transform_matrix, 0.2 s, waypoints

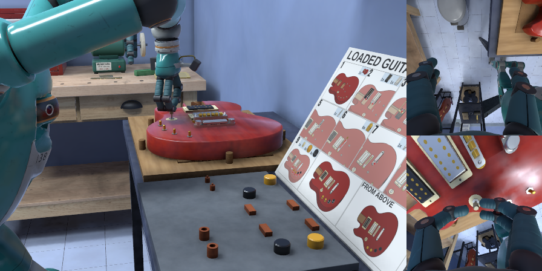R 442 98 929, 5 5 -100, -42 -91 -6, 17, tips 0 -18 130, 12 16 131, -12 16 131. L 341 417 1026, 1 0 -100, 0 -100 0, 126, tips 0 75 145, 12 -74 147, -12 -74 147. Base. Camera 367 -1059 1209, 13 95 -29, 99 -13 0
right matrix: 0.907 -0.419 0.046 0.442 -0.421 -0.906 0.050 0.098 0.021 -0.065 -0.998 0.929; gripper: 0.017; thumb: 0.000 -0.018 0.130; index: 0.012 0.016 0.131; middle: -0.012 0.016 0.131
left matrix: 1.000 0.000 0.005 0.341 0.000 -1.000 0.002 0.417 0.005 -0.002 -1.000 1.026; gripper: 0.126; thumb: 0.000 0.075 0.145; index: 0.012 -0.074 0.147; middle: -0.012 -0.074 0.147
base: 0.000 0.000 0.000

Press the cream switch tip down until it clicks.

right matrix: 0.906 -0.423 0.022 0.437 -0.424 -0.906 0.006 0.099 0.017 -0.014 -1.000 0.928; thumb: 0.000 -0.017 0.130; index: 0.012 0.017 0.131
left matrix: 1.000 0.000 0.000 0.341 0.000 -1.000 0.000 0.417 0.000 0.000 -1.000 1.026
